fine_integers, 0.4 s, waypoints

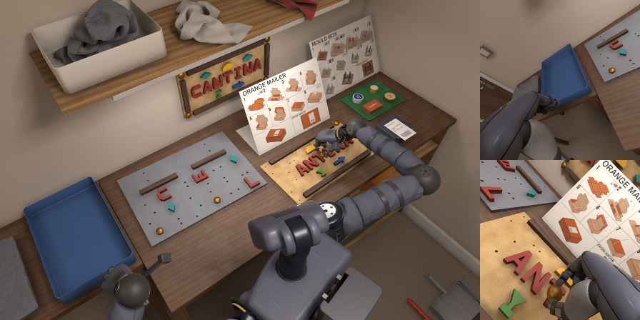R 312 -597 78, 0 1 -100, 100 4 0, 13, tips 15 26 124, 15 63 125, 7 45 63, -10 43 56, -22 42 51. L 360 300 253, 0 0 -100, -100 0 0, 96, tips 15 12 123, 21 -106 124, 4 -106 125, -13 -107 122, -28 -104 102. Base. Camera -139 368 1246, 45 -46 -76, -74 -67 -3
31217,-59686,7752,-21720,-22633,-44,1311,1474,2563,12411,1521,6296,12517,695,4452,6303,-1010,4320,5582,-2191,4199,5102,36001,30025,25260,22157,-22226,-8,9600,1507,1198,12309,2108,-10567,12423,399,-10621,12529,-1253,-10688,12155,-2814,-10443,10219,0,0,0

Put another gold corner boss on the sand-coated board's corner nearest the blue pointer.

23322,-72245,7722,-23278,-21036,91,0,1601,3623,12120,1741,5187,12213,691,4403,6330,-1041,4265,5598,-2125,4112,5169,36010,30018,25264,22162,-22227,-8,9600,1507,1198,12309,2108,-10567,12423,399,-10621,12529,-1253,-10688,12155,-2814,-10443,10219,1,-1,1
